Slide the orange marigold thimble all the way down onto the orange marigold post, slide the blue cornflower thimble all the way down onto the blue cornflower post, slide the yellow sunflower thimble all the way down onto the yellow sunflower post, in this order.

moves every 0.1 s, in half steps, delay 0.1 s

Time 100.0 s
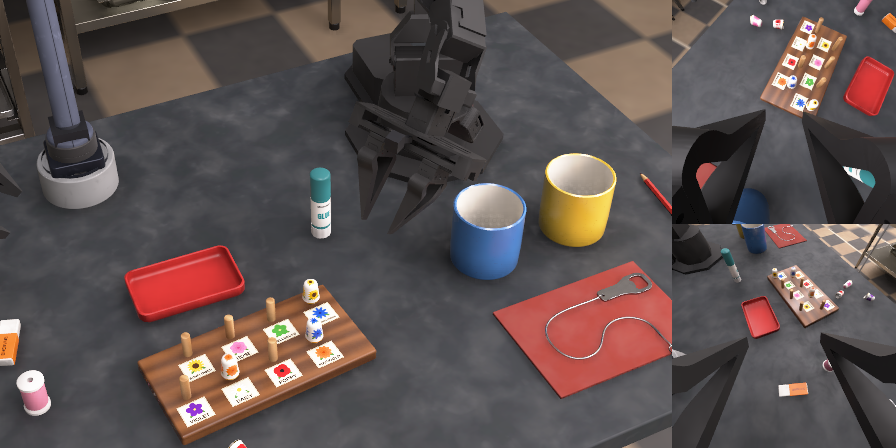C542 R412682456575566503505498400066 L506696464465585460423499564034

L417554419499486486500
L429554429498488490500
L446546443497492492500
L466530460
L482512472
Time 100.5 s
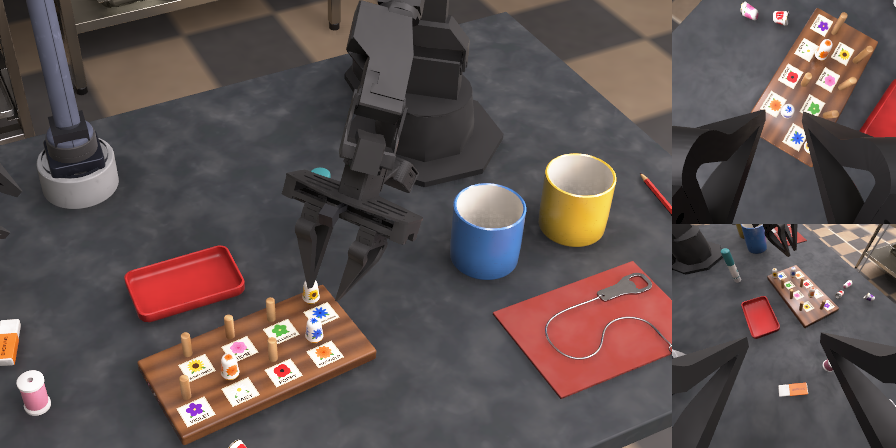C542 R412682456575566503505498400066 L492708452476588460417503556034

L490498481
hold
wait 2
L490498494
L486512498496502505500
L483526501
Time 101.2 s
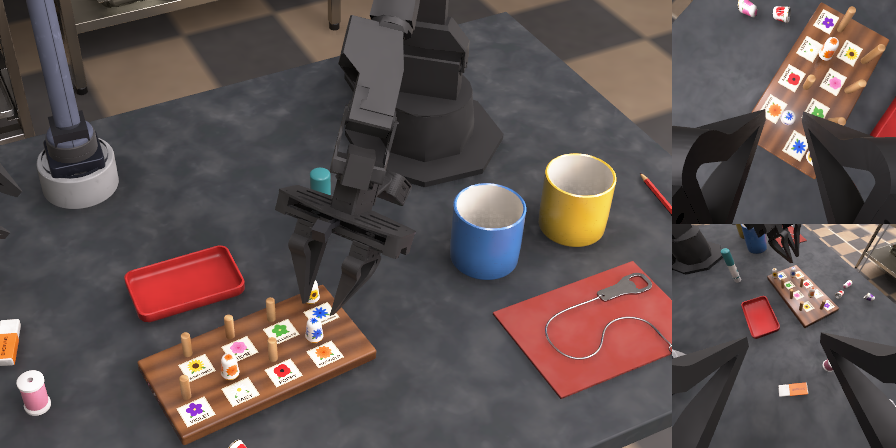C542 R412682456575566503505498400066 L491711450477588459417504556034

L486536504
L490532502
L493522499
hold
hold
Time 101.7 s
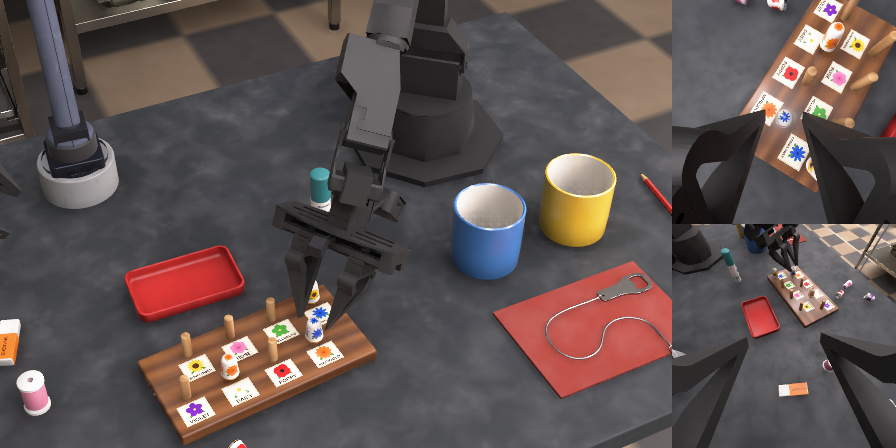C542 R412682456575566503505498400066 L489717451475588459418503557034

hold
L496496499497500500479
hold
hold
hold
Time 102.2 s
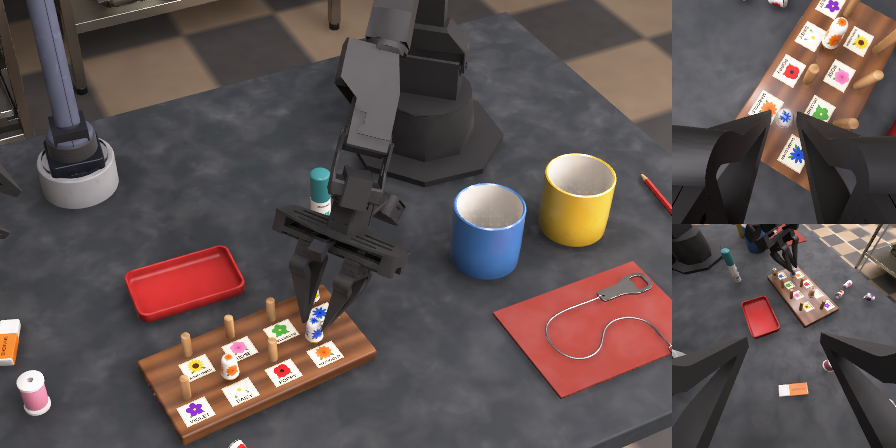C542 R412682456575566503505498400066 L489718451476588459418503556019

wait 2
L497474492496500502495
L495452488493500502500
L496430486
L493412481
L477424475493504502500
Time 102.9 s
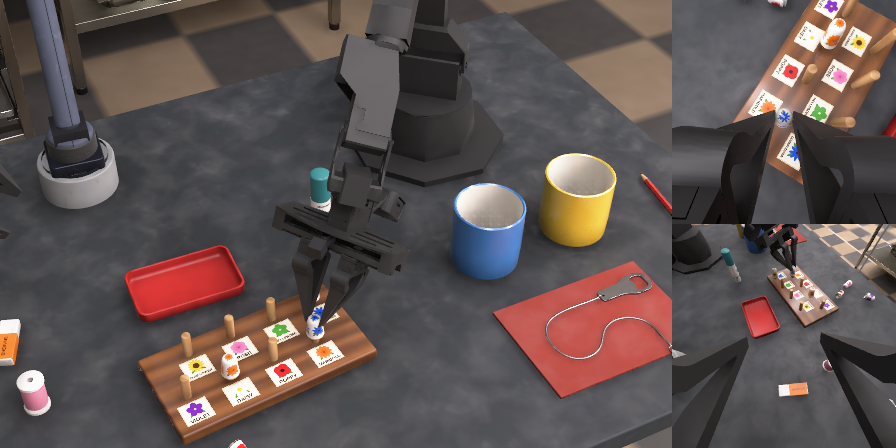C542 R412682456575566503505498400066 L490716451476588460417503556016

L458444466494506500500
L436466458496510502500
L426484455496512502500
L437490462496510502500
L460488473
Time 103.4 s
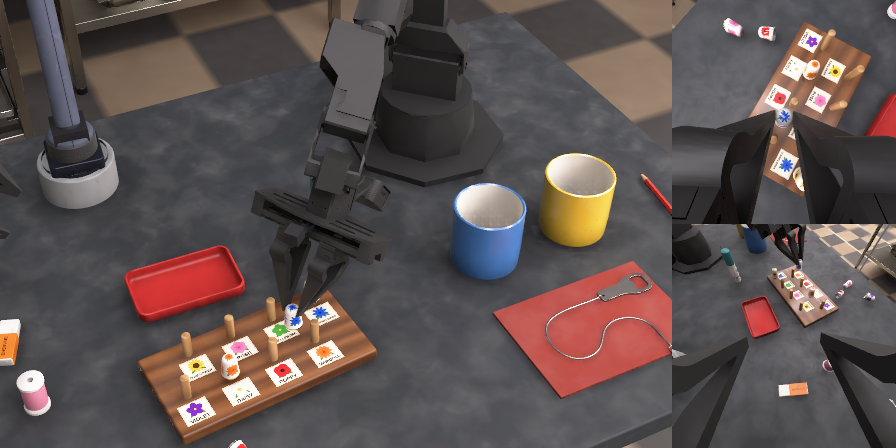C542 R412682456575566503505498400066 L483709447474588460420503560016

hold
hold
hold
L497492492
L501502496497500503500
L503506497
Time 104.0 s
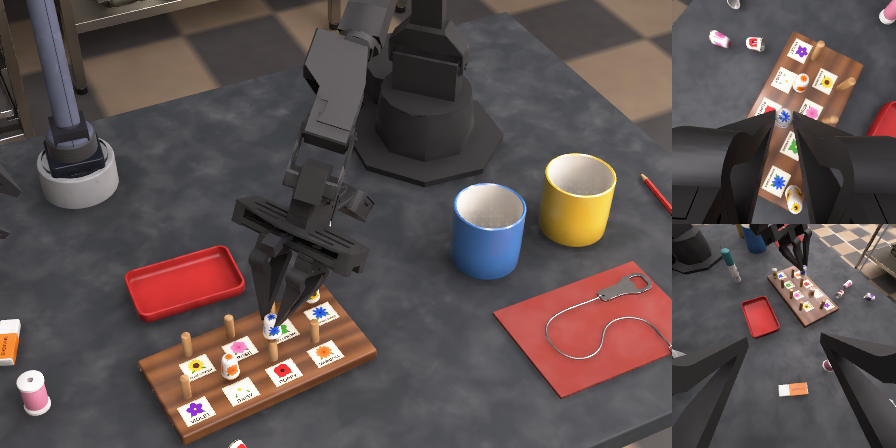C542 R412682456575566503505498400066 L479710445474588461421504561016

L504512498
L504518495
L502524494
L501528496
L501526496
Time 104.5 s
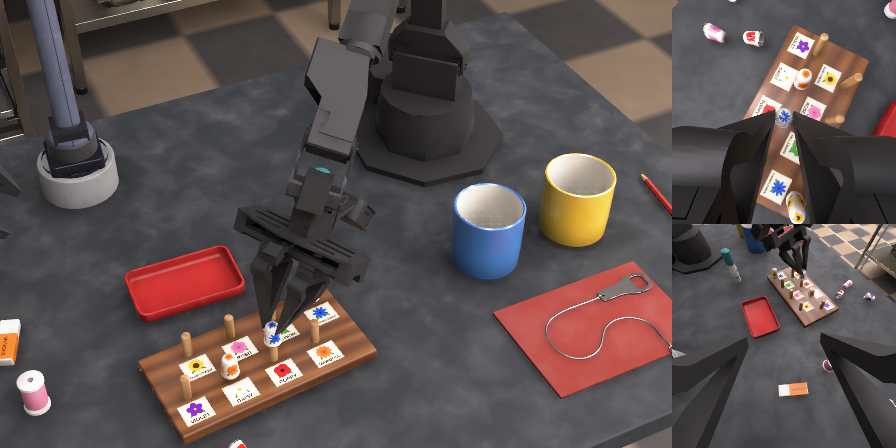C542 R412682456575566503505498400066 L479714445473588461421503562016

L501520496
L501512496
hold
hold
hold
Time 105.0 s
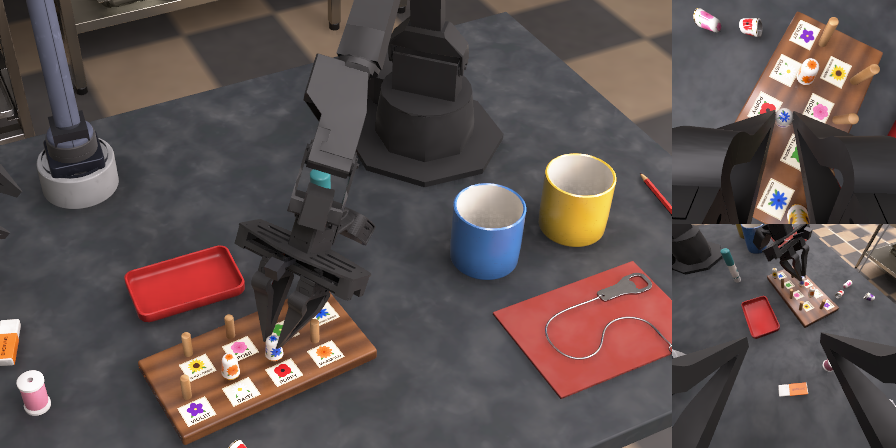C542 R412682456575566503505498400066 L478718444473588461421503562016

L503498497497500500518
hold
hold
hold
hold
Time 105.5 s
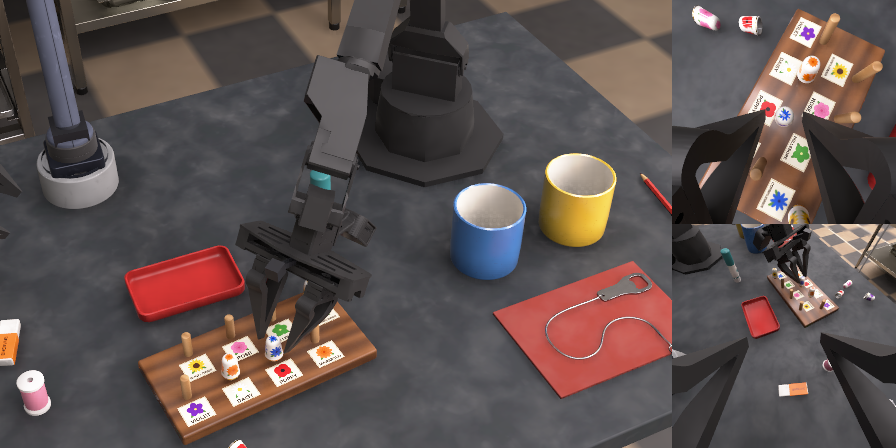C542 R412682456575566503505498400066 L479719445473588460421503562034

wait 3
L499460489495498503500
L497434482492498503500
L484426476492500503500
L463428466492504503500
L439452458492510503500
L418472454495512503500
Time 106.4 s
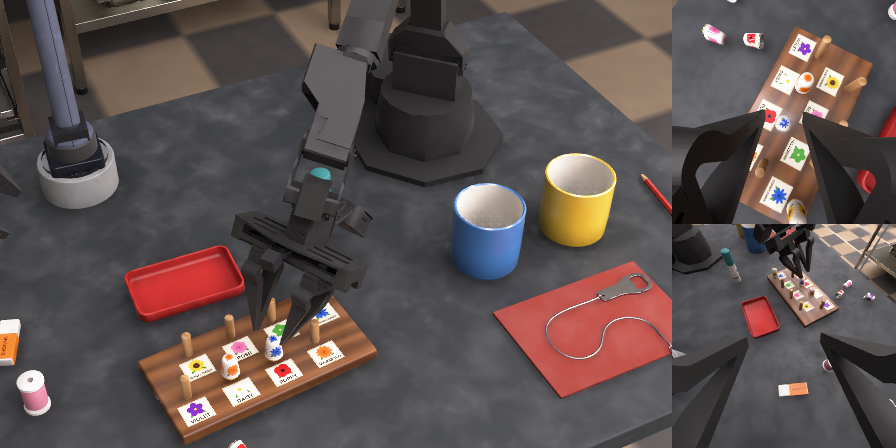C542 R412682456575566503505498400066 L478714443473588461421503561034

L426488460495512503500
L447488470
L471484478
hold
hold
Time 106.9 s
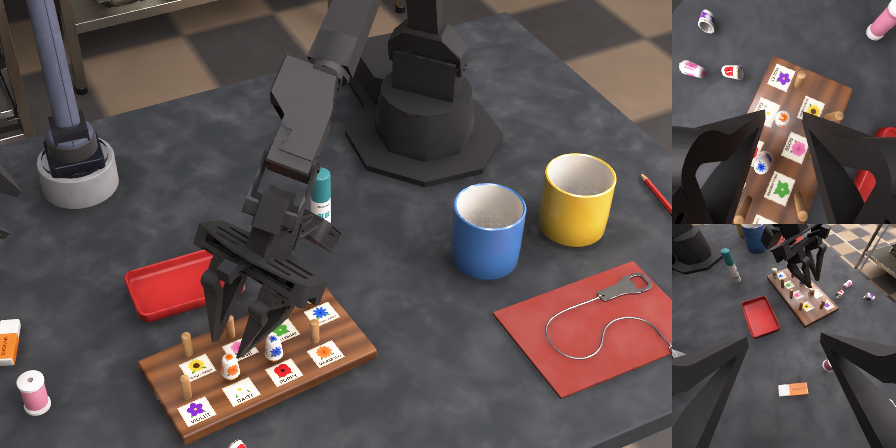C542 R412682456575566503505498400066 L467713438470587462425503566034

hold
L494492495496500502500
L496504499497500500500
L497516500
L496524502
L496518499499502502500
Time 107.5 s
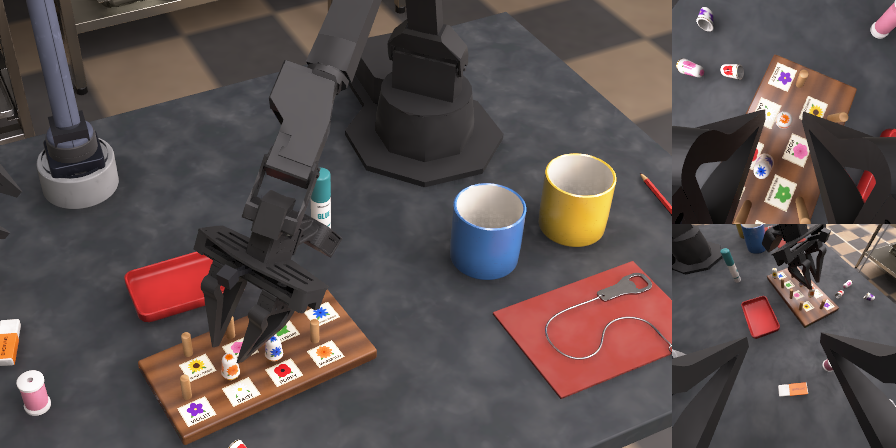C542 R412682456575566503505498400066 L467715438470587461425504566034

L496510499
hold
hold
hold
L498490496497500500479
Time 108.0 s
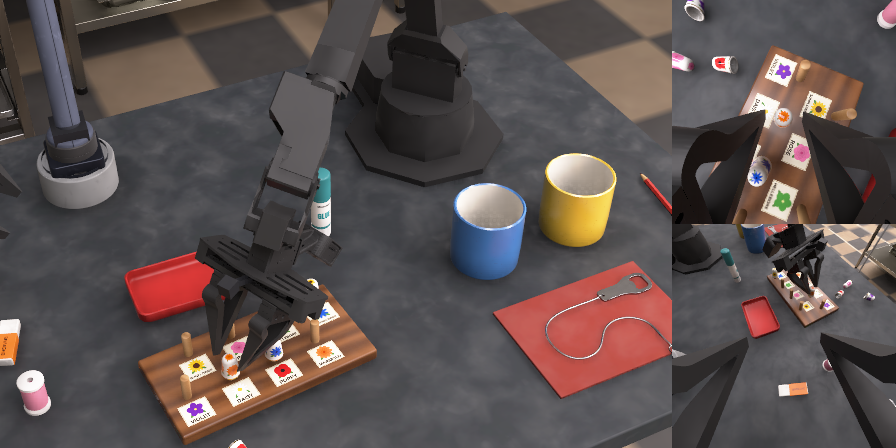C542 R412682456575566503505498400066 L467718438470587462426503567034

hold
hold
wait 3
L495466490495500503495
L493440486490500505500
L493418486
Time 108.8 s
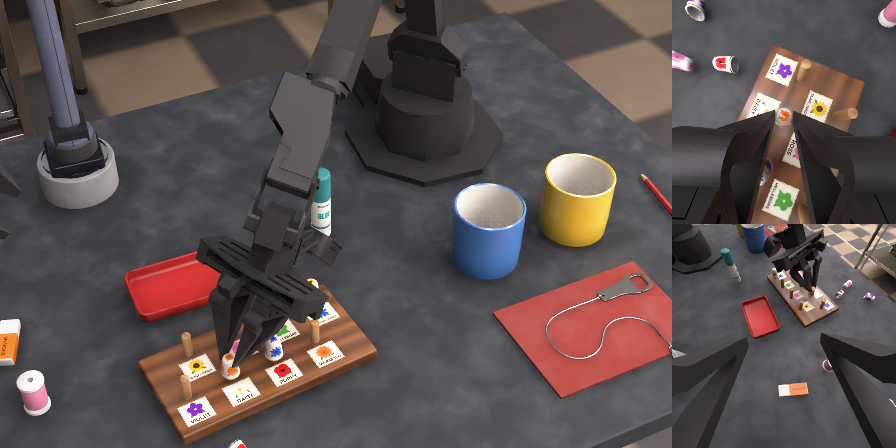C542 R412682456575566503505498400066 L467718438470588462426504567016

L495398485
L508406491492496503500
L526426504493494502500
L556450521493490502500
L584468537495486503500
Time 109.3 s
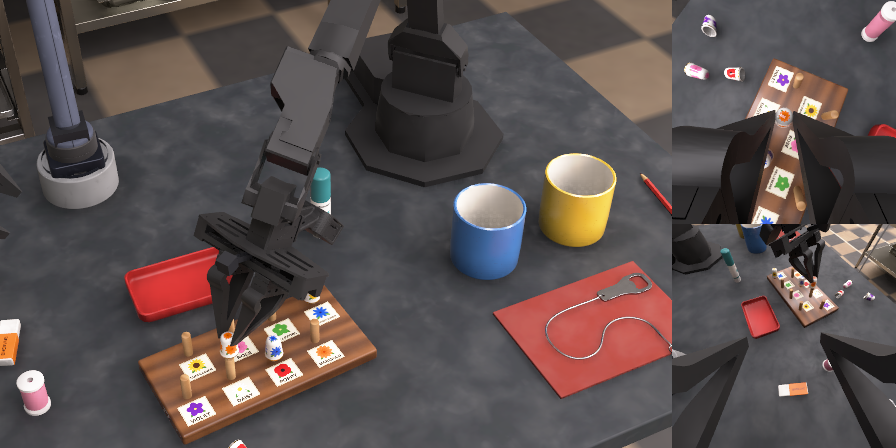C542 R412682456575566503505498400066 L468710439470588462426504567016

L603482549495482503500
L606486551495480503500
L589486544495482503500
L564484533
L537482518495492503500
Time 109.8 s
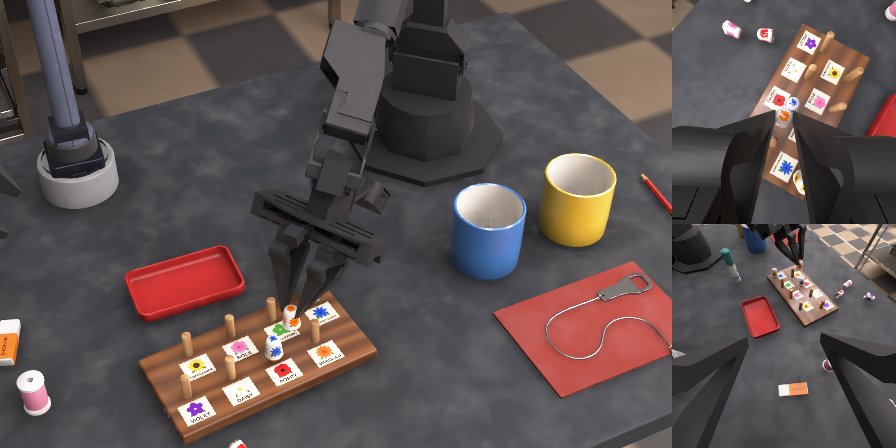C542 R412682456575566503505498400066 L485710448474588459419503558016

L518482507
L507480501
hold
hold
hold
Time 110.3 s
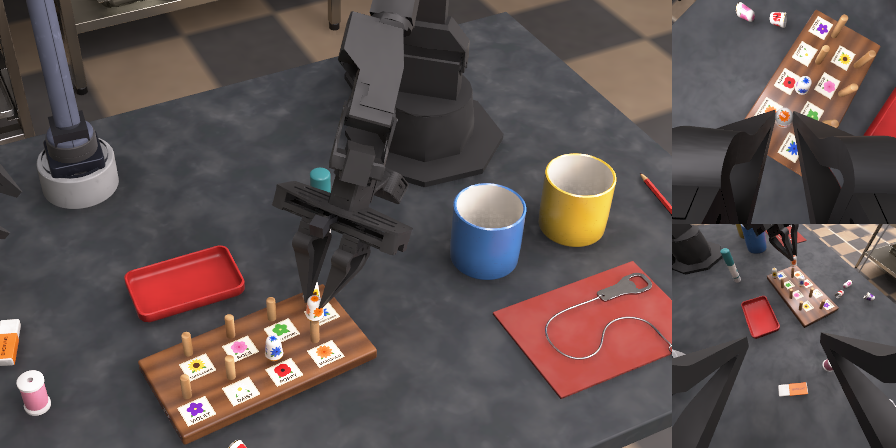C542 R412682456575566503505498400066 L490710451475588459417503556016

L500492497494500500500
L497502497496500499500
L497508497494500498500
L496512499494500498500
L492520501494502498500
L492526501
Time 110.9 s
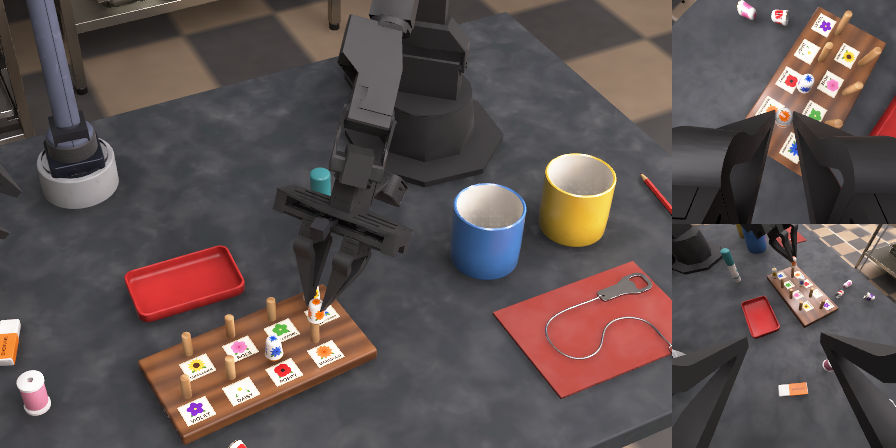C542 R412682456575566503505498400066 L490712451476587457417505556016

L493530499
L496530499
L497522497
L497512497
L497504497
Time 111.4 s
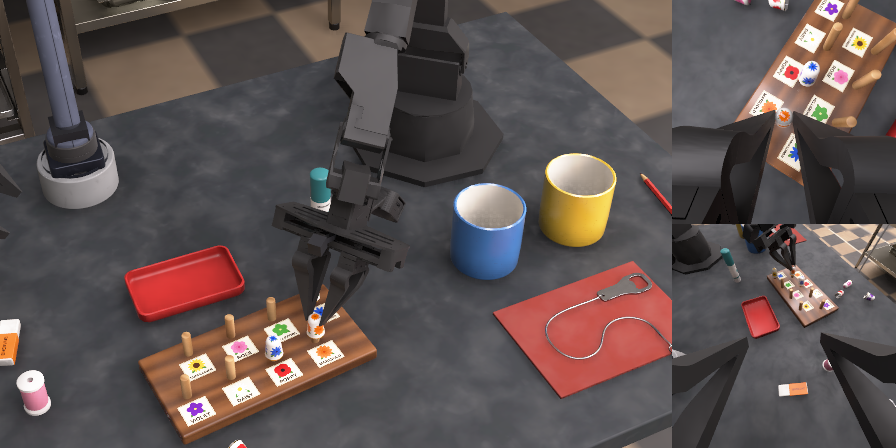C542 R412682456575566503505498400066 L490718451477587456417506556016

hold
hold
L497500500500502500518
hold
hold
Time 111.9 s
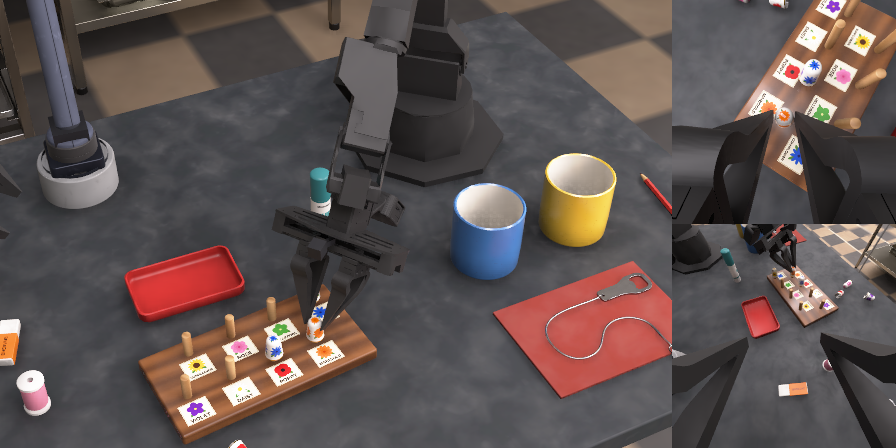C542 R412682456575566503505498400066 L490719451476587456418506556024

hold
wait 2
L495464490493500502500
L495438488492500503500
L494426498492500503500
L493428515495502503500
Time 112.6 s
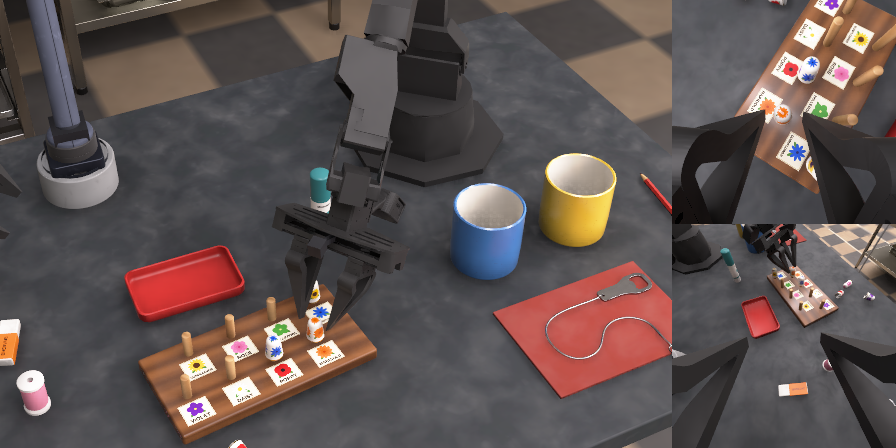C542 R412682456575566503505498400066 L490717452476587457418505556034

L491452545496508505500
L486472569499514504500
L486488575499514504500
L488492561499510504500
L490490536497506503500
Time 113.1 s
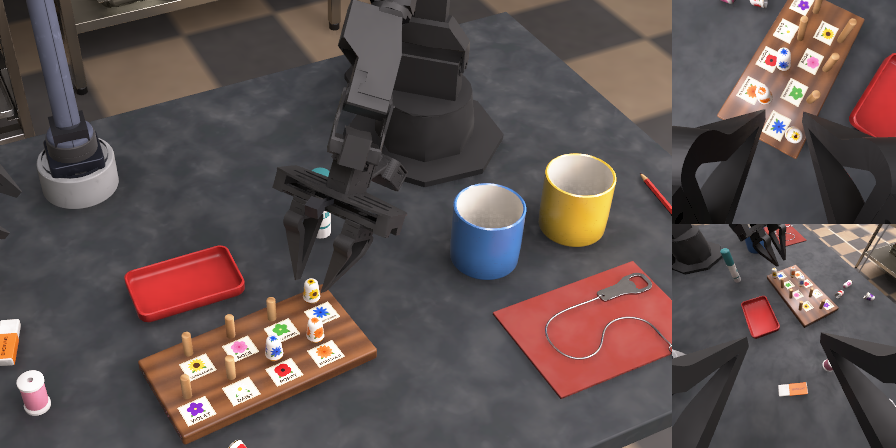C542 R412682456575566503505498400066 L488712462473587460421504561034

hold
hold
hold
L498498499
L500512500499500502500
L502522501
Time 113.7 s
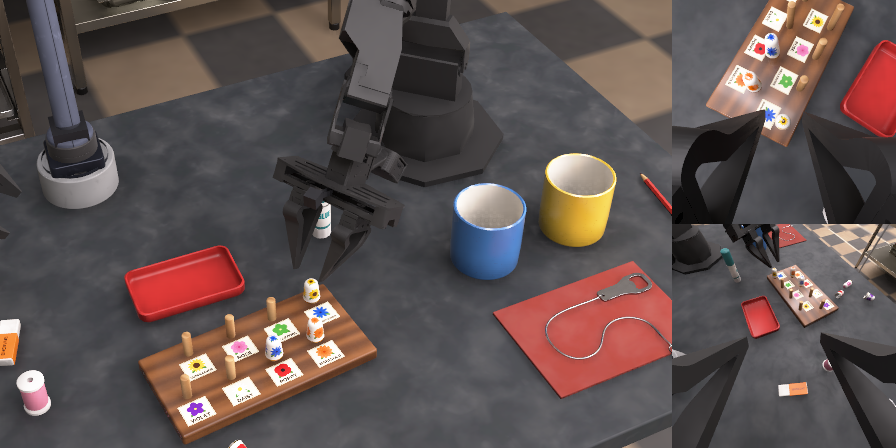C542 R412682456575566503505498400066 L488713466472587461422503562034

L503530500
L504524498
L505516497
L504506495
hold
